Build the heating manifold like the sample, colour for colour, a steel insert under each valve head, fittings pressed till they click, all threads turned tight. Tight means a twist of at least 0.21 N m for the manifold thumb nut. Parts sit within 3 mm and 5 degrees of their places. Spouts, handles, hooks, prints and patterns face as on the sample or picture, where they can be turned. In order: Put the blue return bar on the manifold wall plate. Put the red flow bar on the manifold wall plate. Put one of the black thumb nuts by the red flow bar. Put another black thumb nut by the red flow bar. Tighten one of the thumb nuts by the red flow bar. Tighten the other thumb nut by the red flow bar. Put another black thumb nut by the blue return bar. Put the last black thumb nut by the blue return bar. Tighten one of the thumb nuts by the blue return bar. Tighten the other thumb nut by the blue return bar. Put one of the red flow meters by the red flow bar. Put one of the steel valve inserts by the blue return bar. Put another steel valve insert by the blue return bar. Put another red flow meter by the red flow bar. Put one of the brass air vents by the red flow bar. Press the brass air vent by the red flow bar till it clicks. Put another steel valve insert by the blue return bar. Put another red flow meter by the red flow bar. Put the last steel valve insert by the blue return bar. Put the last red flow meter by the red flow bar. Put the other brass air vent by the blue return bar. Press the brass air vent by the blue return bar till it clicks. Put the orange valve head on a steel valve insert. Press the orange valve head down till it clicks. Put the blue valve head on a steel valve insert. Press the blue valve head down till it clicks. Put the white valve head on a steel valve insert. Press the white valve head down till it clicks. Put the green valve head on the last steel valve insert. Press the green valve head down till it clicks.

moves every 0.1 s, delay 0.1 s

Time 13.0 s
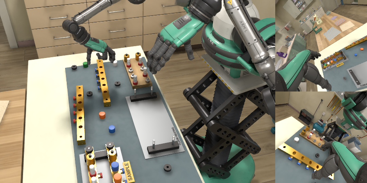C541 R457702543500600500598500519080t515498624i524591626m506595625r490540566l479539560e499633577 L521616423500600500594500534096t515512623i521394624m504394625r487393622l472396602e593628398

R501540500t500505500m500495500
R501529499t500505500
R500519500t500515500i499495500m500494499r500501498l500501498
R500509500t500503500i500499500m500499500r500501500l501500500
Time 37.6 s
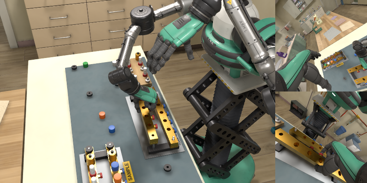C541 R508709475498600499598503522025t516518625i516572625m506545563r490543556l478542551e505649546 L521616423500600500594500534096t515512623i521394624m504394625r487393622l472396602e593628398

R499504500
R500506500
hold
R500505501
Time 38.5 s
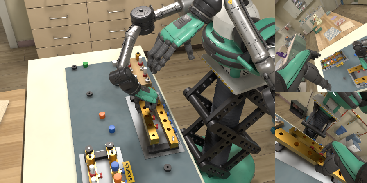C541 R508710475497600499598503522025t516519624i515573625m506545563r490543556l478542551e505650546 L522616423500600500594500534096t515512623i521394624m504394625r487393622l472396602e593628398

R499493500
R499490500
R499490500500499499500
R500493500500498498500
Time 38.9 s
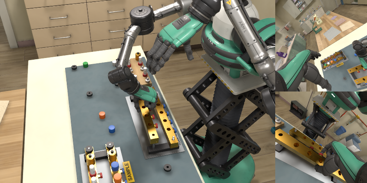C541 R507708475498600499597502522025t515519624i516572625m506545563r490543556l478542551e505649546 L521616423500600500594500534096t515512623i521394624m504394625r487393622l472396602e593628398

R500499500500498499500e501498494
R500504500e501500497
R499504500e500500496
R499502500e501501498
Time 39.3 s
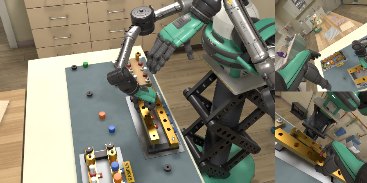C541 R507710475499600500597501524025t515519624i516572625m506545563r490543556l478542551e505649544 L521616423500600500594500534096t515512623i521394624m504394625r487393622l472396602e593628398

R501499501e500501499
R503499501
R502500501
R499500500
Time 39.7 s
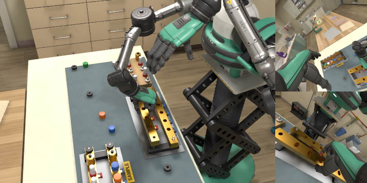C541 R508711475499600500597501524025t515519624i516572625m506545563r490543556l478542551e506650544 L521616423500600500594500534096t515512623i521394624m504394625r487393622l472396602e593628398

R499500500
R501500500
R501500501
hold
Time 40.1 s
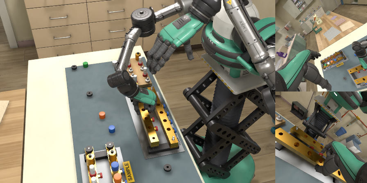C541 R507712475499600500597501524025t515519624i516572625m506545563r490543556l478542551e506651544 L521616423500600500594500534096t515512623i521394624m504394625r487393622l472396602e593628398

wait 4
R500496500
hold
hold
hold
R501501501
R501506500
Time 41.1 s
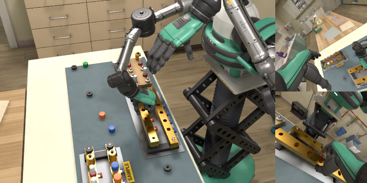C541 R507713475499600499597501524025t515519624i516572625m506545563r490543556l478542551e506651544 L521616423500600500594500534096t515512623i521394624m504394625r487393622l472396602e593628398

R501510500
R501512500e501504496
R501511501e501504496
R501509501500499500500e501503497
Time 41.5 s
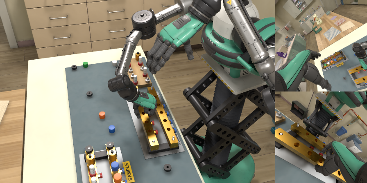C541 R507719475499600500597501524025t515519624i516572625m506545563r490543556l478542551e507654543 L521616423500600500594500534096t515512623i521394624m504394625r487393622l472396602e593628398

Re501501498
R501500500
hold
hold
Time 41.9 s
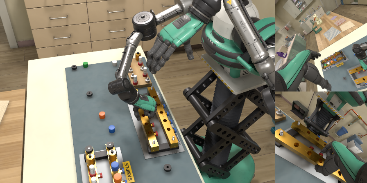C541 R508720475500600500597501525025t515519624i515572625m506545563r490543556l478542551e507654543 L521616423500600500594500534096t515512623i521394624m504394625r487393622l472396602e593628398

hold
R500499501t500514497i501487497
Rt500499500i500499500
R501498501i500501500
R501496500t500499500i500501500
R500488500t500499500i500502500
R500478500t500498500i500503500
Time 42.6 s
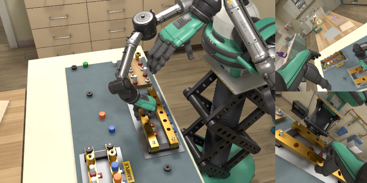C541 R508720476499600499597501525028t515516624i515574625m506545563r490543556l478542551e507654543 L521616423500600500594500534096t515512623i521394624m504394625r487393622l472396602e593628398

R500472500t500494500i500507500m500499504r500499504l500498503
R500473500t500496500i500506500m500499507l500499503e495486503
R500483500m500499509r500498507l500499503
Ri500501500l501498504
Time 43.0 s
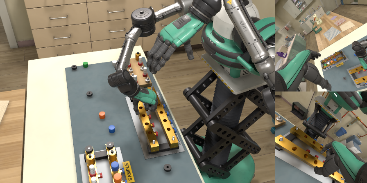C541 R508709475499600499597501525036t515512624i515581626m506543568r490542559l478541553e505649545 L521616423500600500594500534096t515512623i521394624m504394625r487393622l472396602e593628398

Rm500500504r500501503
Rt500501500m500500502r500500502l501499503
Rr500500502l501499502
Rt500500501i500501500m500500502
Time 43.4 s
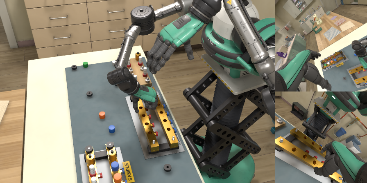C541 R508709475499600500597501525035t515512624i515581625m506543574r490541565l479539558e505649544 L521616423500600500594500534096t515512623i521394624m504394625r487393622l472396602e593628398

Rt500494501i502507501m499501512
Rt500486501i505514501m499515535l500500501
Rt500480499i506521499m499537547
Rt500482498i506515499m501558538r500499501l500501501
Ri504510497m501544518
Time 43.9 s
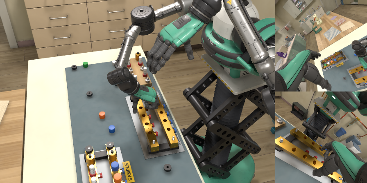C541 R508709475499600500597501525072t515495625i520600626m505565617r490541565l479538559e505649544 L521616423500600500594500534096t515512623i521394624m504394625r487393622l472396602e593628398

Ri503504499m501529502
Rm501512498
Rt500499500m500507499
R500499501t500502501i500497501m500499500
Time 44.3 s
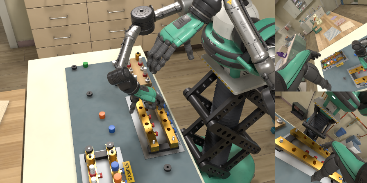C541 R508709475499600500597501525096t515488623i524606624m506605625r490540566l479539559e505649544 L521616423500600500594500534096t515512623i521394624m504394625r487393622l472396602e593628398

R497499503500502500500t500511501i500491501m500492500
R492499506500504500500t500516501i500489501m500488500
R485501511500509500500t500511500i500488500m500488500
R478503516500514500500t500510500i500489500m500488500
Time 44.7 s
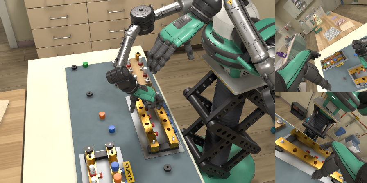C541 R506708477499600500598501521080t515501624i524596626m506596625r490540566l479539559e504649547 L521616423500600500594500534096t515512623i521394624m504394625r487393622l472396602e593628398

R472504520500518500500t500512500i500488500m500488500
R470504521500519500500t500514500i500488500m500488500
R471504520500520500500t500511500i500489500m500489500e494500526
R473505520500520500500i500497500m500497500r500500499e495499526
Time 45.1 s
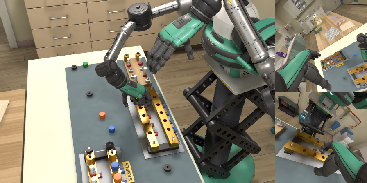C541 R496710484499600500600501500056t515512624i524583625m506583625r490540566l479539559e502650555 L521616423500600500594500534096t515512623i521394624m504394625r487393622l472396602e593628398

R474504519500520500500t500499500i500498500m500499500r500501500
R475505519500520500500t500500499i500498500m500499500
R474504518500520500500t501510498i499492499m500493499r500500498l500500499
R474504518500520501500t500502500i500498500m500498500r500499500l500500501
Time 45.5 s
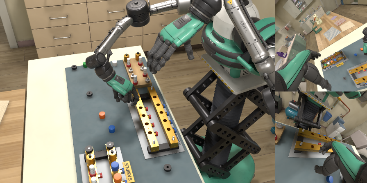C541 R484712492500600500595500469046t515517624i524577626m506578625r490541566l479539559e500651568 L521616423500600500594500534096t515512623i521394624m504394625r487393622l472396602e593628398

R475504518500520501500t500505500i500497500m500497500l501500500
R476504518500520500500t499496501i500503500m500501500r500500501l500500501
R475504518500521500500e500499520
R475504518500521500500i500502500m500501500e500498520
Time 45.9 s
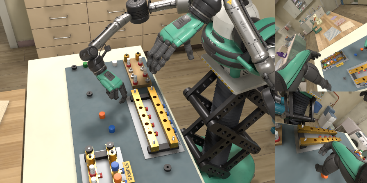C541 R475713499500600500584500446038t515521624i524574625m506575625r490540566l479539560e500651575 L521616423500600500594500534096t515512623i521394624m504394625r487393622l472396602e593628398

R475504518500520501500t500498500
R475505518500520501500
R473504518500520501500
R473504519500520500500
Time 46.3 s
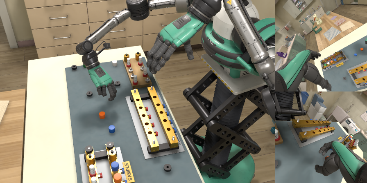C541 R465715506500600500565500424043t515518624i524576625m506576625r490540566l478539560e500651582 L521616423500600500594500534096t515512623i521394624m504394625r487393622l472396602e593628398

R472505520500520500500
R472505520500520500500
R472506520500519500500
R474505519500517501500e500498506
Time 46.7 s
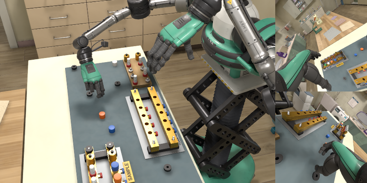C541 R452717515500600500538500408043t515518624i524576625m506576625r490540566l478539560e502653588 L521616423500600500594500534096t515512623i521394624m504394625r487393622l472396602e593628398

R480506515500512501500
R487506509500507501500
R494506504500503500500
hold
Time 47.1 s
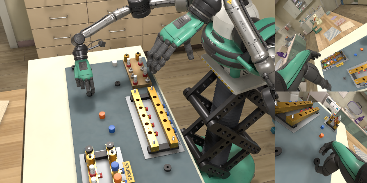C541 R444720520500600500524500403043t515518624i524576625m506576625r490540566l478539560e502653588 L521616423500600500594500534096t515512623i521394624m504394625r487393622l472396602e593628398

hold
hold
hold
R501504500t500503500i500497500m500497500
R501509499i500499500m500499500
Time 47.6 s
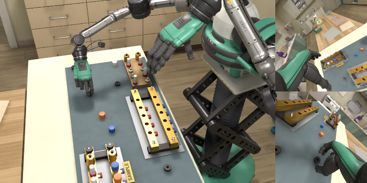C541 R444720520500600500524500403043t515518624i524576625m506576625r490540566l478539560e502653588 L521616423500600500594500534096t515512623i521394624m504394625r487393622l472396602e593628398

R500513499t501508499i500497499m500497499r500500498l501500498
R500512499t500504500i500496500m500497500r500501500l501500500
R500508499t500503500m500496500r500500501
Rt499502501i500497501m500497501r500500501l500500501
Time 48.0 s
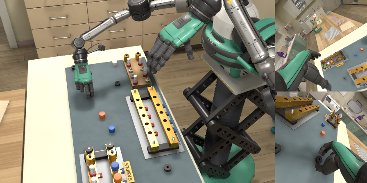C541 R444725520500600500524500403033t515524624i524571625m506572625r490540565l479539559e502655586 L521616423500600500594500534096t515512623i521394624m504394625r487393622l472396602e593628398

R500501500t500503500i500496500m500496500
Rt500503500i500495500m500496500
Rt500504500i500494500m500495500
Rt500504500i500495500m500496500
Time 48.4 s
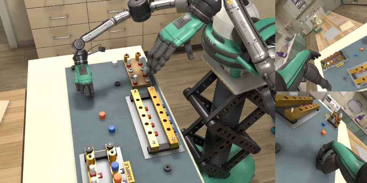C541 R444726520500600500524500403025t515526624i524566625m506567625r490540566l479539560e502656586 L521616423500600500594500534096t515512623i521394624m504394625r487393622l472396602e593628398

Rt500504500i500495500m500496500
Rt500499500i500500499m500495500
Rt500505499i499497499m500498499l500500499
R500497501t501512497i499495498m500497498r500500497l500500498
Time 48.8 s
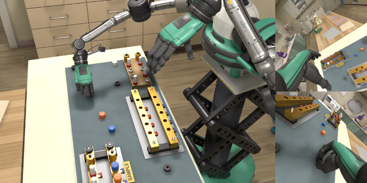C541 R444726520500600500524500403022t515527625i524564626m506564626r490540566l479539560e502656586 L521616423500600500594500534096t515512623i521394624m504394625r487393622l472396602e593628398

R500491501l501500497
R507485499r500500497
R518481497i499494499m500496499r500500497l501501497
R531480495r500500497
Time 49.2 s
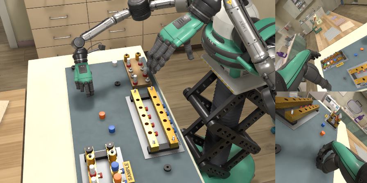C541 R445723520500600500524500403021t515529624i524564625m506564625r490540563l479539557e502654588 L521616423500600500594500534096t515512623i521394624m504394625r487393622l472396602e593628398

R543481494r500500497l500500498e508485535
R551483493r500500497l500500498
R553484493t501511497i499493498m500495498l500500498
R553485492t501513497i499492498r500501497l500501498
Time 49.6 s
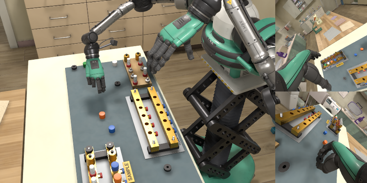C541 R463715517499600500524500403021t515529624i524564626m506564625r490540559l479540554e506648604 L521616423500600500594500534096t515512623i521394624m504394625r487393622l472396602e593628398

R553485492t501514496m500494497l500501498
R552485492m500494498e509488518
R550485492500500500500r499501499l500501499
R544488493t502514496i499492497l500501499
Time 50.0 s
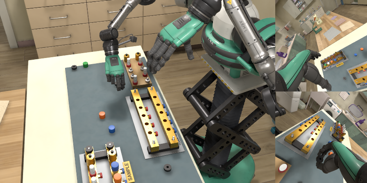C541 R484709514500600500524500403020t515529624i524564626m506564625r490541557l479541552e510644612 L521615423500600500594500534096t515512623i521394624m504394625r487393622l472396602e593628398

R535492495
R521498497r500502499
R510505498
R504508500500500499500
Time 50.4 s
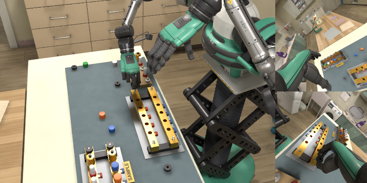C541 R496706512499600500523500403020t515529624i524564625m506564625r490542556l478542551e511643614 L522616423500600500594500534096t515512623i521394624m504394625r487393622l472396602e593628398

hold
hold
hold
hold
hold
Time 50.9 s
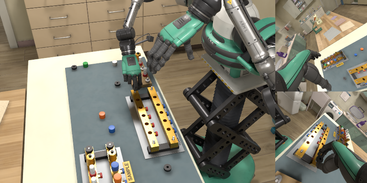C541 R497708512500600500523500403020t515529624i524564625m506564625r490543556l478542551e511644614 L521616423500600500594500534096t515512623i521394624m504394625r487393622l472396602e593628398

R499500499
hold
hold
hold
R500502500
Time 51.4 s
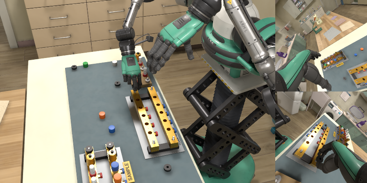C541 R497708512500600500523500403020t515529624i524564625m506564625r490543556l478542551e511644614 L521616423500600500594500534096t515512623i521394624m504394625r487393622l472396602e593628398

R500504500
R500506501
R500506501
R500506500
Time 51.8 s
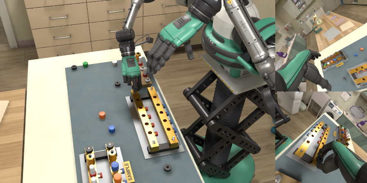C541 R497710512500600500523500403020t515529624i524564625m506564625r490543556l478542551e511645614 L521616423500600500594500534096t515512623i521394624m504394625r487393622l472396602e593628398

R500506500
hold
hold
hold
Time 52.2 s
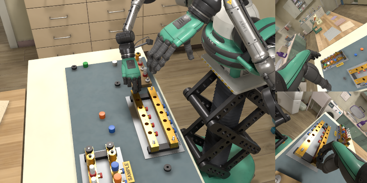C541 R497712512500600500523500403020t515529624i524564625m506564625r490543556l478542551e511645613 L521616423500600500594500534096t515512623i521394624m504394625r487393622l472396602e593628398

hold
Lr500502500
Li501500500m501500500r500520501l501508504
Li502500500m502500500r501552487l503537506
Lr502563458l507561486
Li502500500r502543447l506555457
Lr502515460l505527453
